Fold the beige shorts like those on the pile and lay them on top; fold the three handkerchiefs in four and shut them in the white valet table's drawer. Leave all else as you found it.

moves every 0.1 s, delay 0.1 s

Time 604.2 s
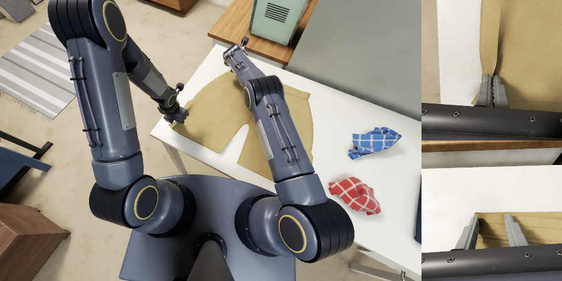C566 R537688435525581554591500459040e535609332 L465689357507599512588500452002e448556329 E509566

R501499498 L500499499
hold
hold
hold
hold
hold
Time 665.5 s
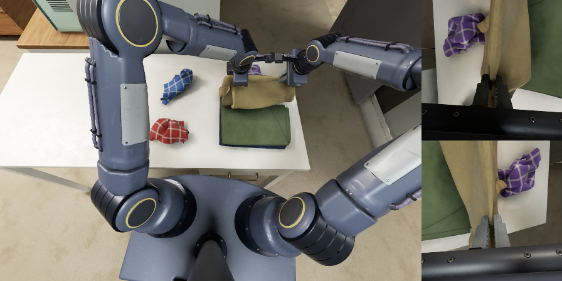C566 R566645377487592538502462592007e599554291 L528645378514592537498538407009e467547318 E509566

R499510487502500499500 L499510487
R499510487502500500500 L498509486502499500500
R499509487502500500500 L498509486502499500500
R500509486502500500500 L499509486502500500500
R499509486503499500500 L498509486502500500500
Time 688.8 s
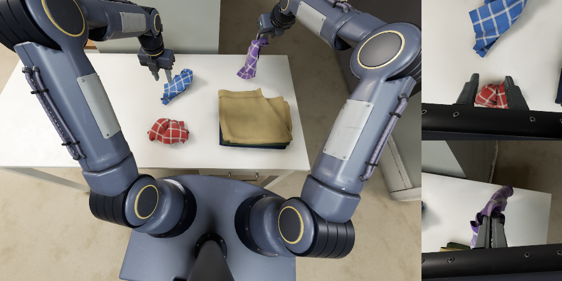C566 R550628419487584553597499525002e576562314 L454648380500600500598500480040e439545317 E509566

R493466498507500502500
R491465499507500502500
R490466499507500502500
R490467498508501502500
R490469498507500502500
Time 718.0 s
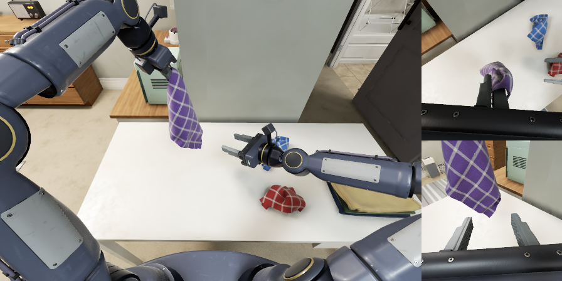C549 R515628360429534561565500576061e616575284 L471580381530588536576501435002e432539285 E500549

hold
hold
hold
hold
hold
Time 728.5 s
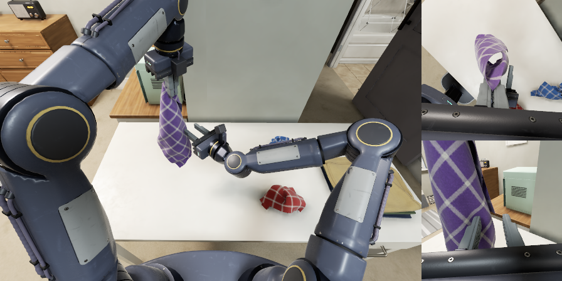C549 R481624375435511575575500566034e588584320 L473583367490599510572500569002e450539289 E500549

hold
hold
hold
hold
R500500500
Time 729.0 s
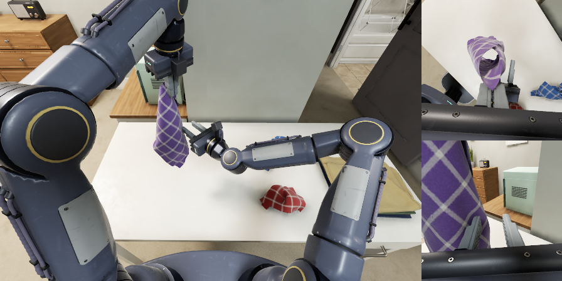C549 R479625377435511575575500566034e587585322 L473583367490599510572500569002e450539289 E500549

hold
R504499497501499501500
R510498492501496501500
R516498489500494500500
R518498488500494500500
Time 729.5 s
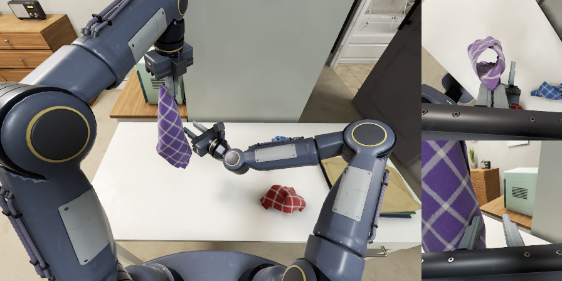C549 R481625376433510574574500567034e590586320 L473583367490599510572500569002e450539289 E500549

R517499488500494500500
R516499488500494500500
R517498488500493500500
R516498488501493500500
R517499488501494500500
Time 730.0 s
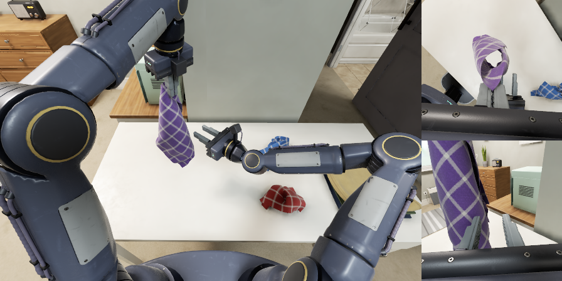C549 R490624370425510565566500575034e603588312 L473583367490599510572500569002e450539289 E500549

R517499488500494500500
R513498491500495500500
hold
hold
hold
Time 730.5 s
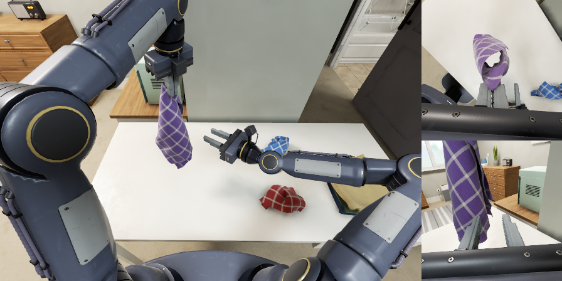C549 R497624366420510559559500581034e613595303 L473583367490599510572500569002e450539289 E500549

hold
hold
hold
hold
R499499498
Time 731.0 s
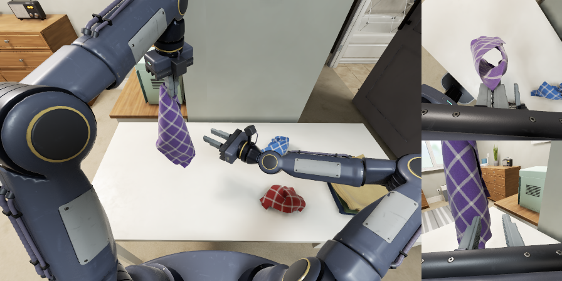C549 R497624366420510559559500581034e613595303 L473583367490599510572500569002e450539289 E500549

hold
hold
hold
hold
hold
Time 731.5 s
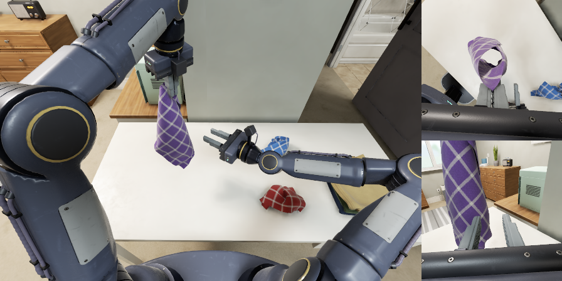C549 R497624366420510559559500581034e613595303 L473583367490599510572500569002e450539289 E500549

hold
hold
hold
hold
hold
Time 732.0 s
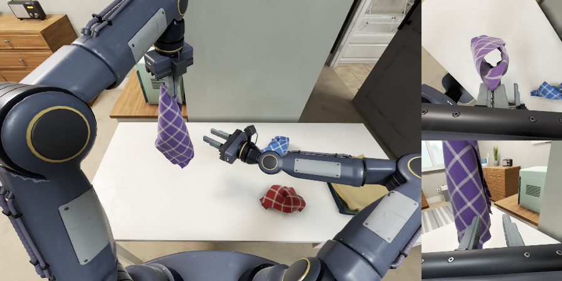C549 R497624366420510559559500581034e613595303 L473583367490599510572500569002e450539289 E500549

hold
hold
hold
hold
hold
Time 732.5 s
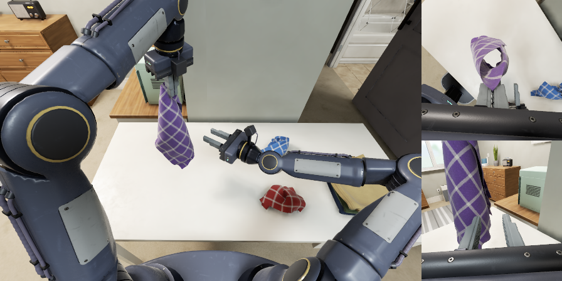C549 R497624366420510559559500581034e613595303 L473583367490599510572500569002e450539289 E500549

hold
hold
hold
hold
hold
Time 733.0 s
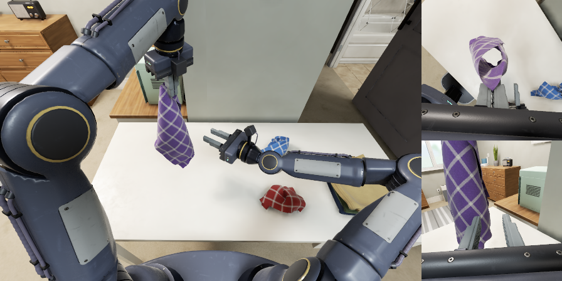C549 R497624366420510559559500581034e613595303 L473583367490599510572500569002e450539289 E500549

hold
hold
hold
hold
R510501497497501496500 L500502510502502501500
R521502495493502492500 L501505521504504503500
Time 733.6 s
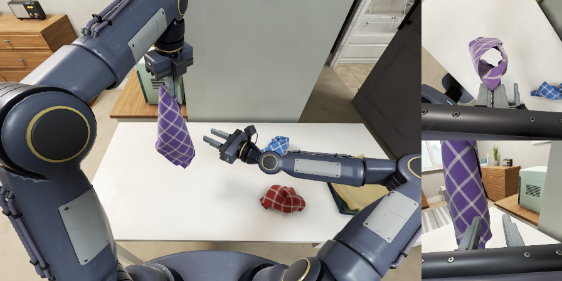C549 R497624366420510559559500581034e613595303 L473583367490599510572500569002e450539289 E500549

R527503494491502489500 L501506527505505504500
R526503494491502489500 L501506526506504504500
R525503494492502489500 L500506525506504504500
R524502494492502489500 L499506525506505505500
R523502495491502489500 L499506525505505504500
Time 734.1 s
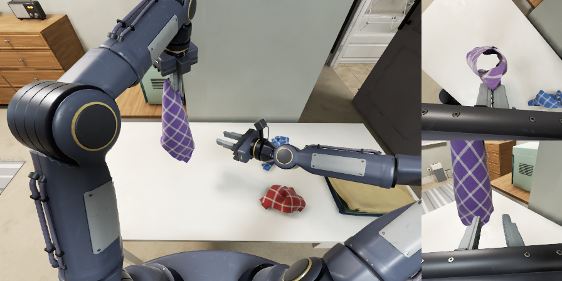C549 R510626363425532558562501579034e614576290 L473586380485597519577499564002e455543296 E500549

R522503496491502489500 L500507523505504504500
R521503496492502489500 L500507522506504504500
R520503496492502489500 L499507521506505504500
R518503497491503490500 L499506520505505503500
R518503497490504490500 L499507520504504503500
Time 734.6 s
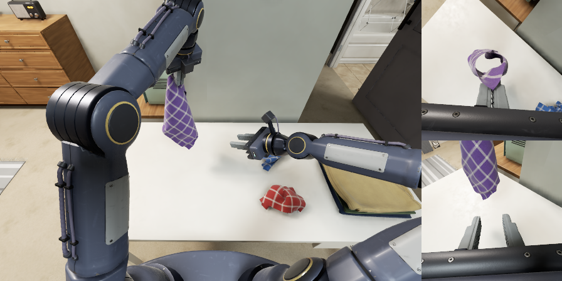C549 R521627361435553555564500576034e607560278 L474589392480594529582500558002e459547302 E500549

R517505497490503490500 L500508519504504502500
R517506497490503490500 L500508519505504502500
R516508496490504490500 L499507518505504502500
R517509496490504489500 L499508517504504503500
R516509497491504490500 L499508516504504502500
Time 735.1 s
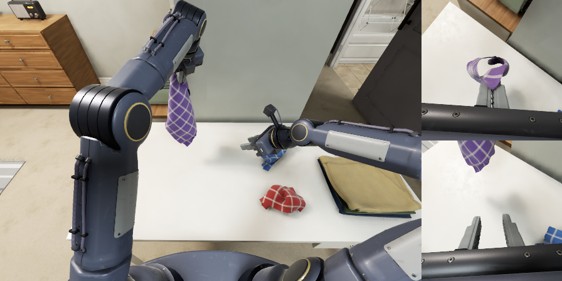C549 R531631360451574546570502571034e597550275 L474594404478590538586499551002e461552308 E500549

R515510497491504490500 L500509516504504502500
R514511497490504490500 L500508515504504502500
R514512497490504489500 L499508515504504502500
R513512497490504490500 L499508515504504502500
R511511497491503490500 L499508513504504502500
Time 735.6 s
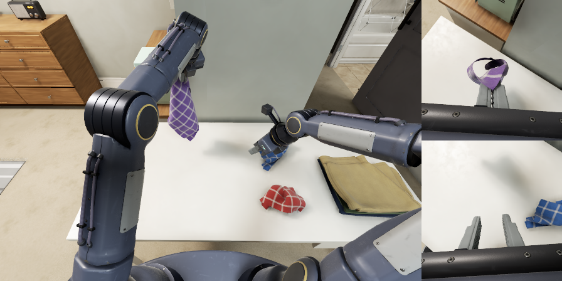C549 R540637359469589534575501566034e591547279 L474599413478586545590500545002e463556311 E500549

R507507498494502494500 L500505507503503501500
L499501501
hold
hold
hold
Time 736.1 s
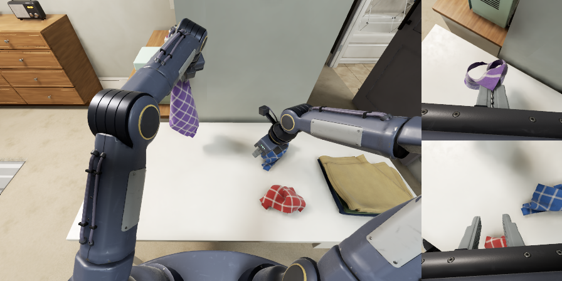C549 R543640358478594526577501563034e589548282 L474601416478584550591500541002e463557312 E500549

hold
hold
R499499499
hold
hold
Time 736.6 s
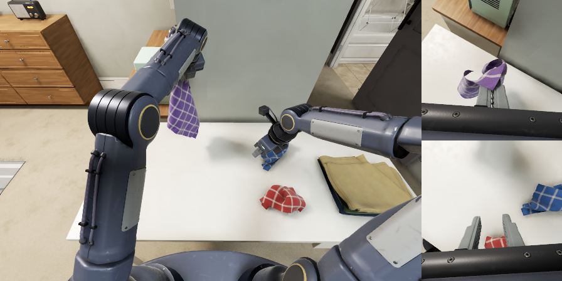C549 R543640358478594526577501563034e589548282 L474601416478584550591500541002e463557312 E500549

hold
hold
hold
hold
hold
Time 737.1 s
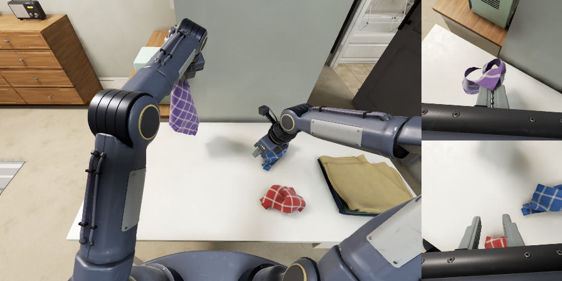C549 R543640358478594526577501563034e589548282 L474601416478584550591500541002e463557312 E500549

hold
hold
hold
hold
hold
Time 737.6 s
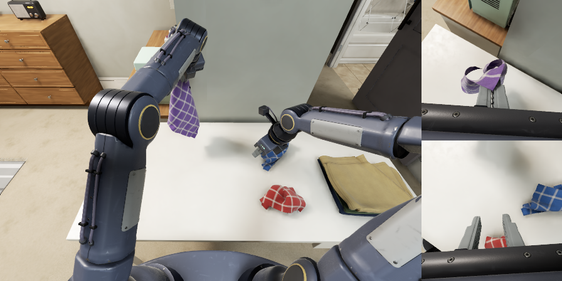C549 R543640358478594526577501563034e589548282 L474601416478584550591500541002e463557312 E500549

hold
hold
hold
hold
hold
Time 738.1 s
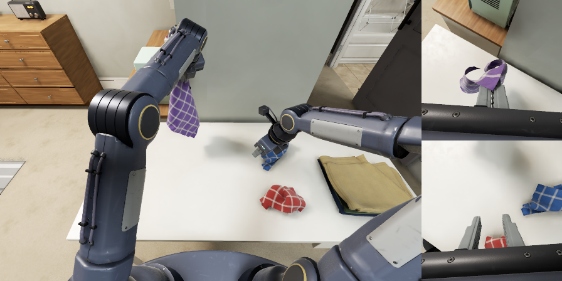C549 R543640358478594526577501563034e589548282 L474601416478584550591500541002e463557312 E500549

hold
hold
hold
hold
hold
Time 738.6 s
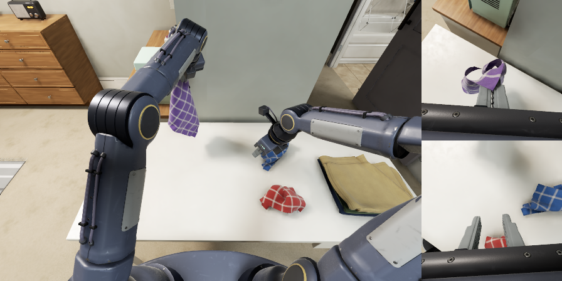C549 R543640358478594526577501563034e589548282 L474601416478584550591500541002e463557312 E500549

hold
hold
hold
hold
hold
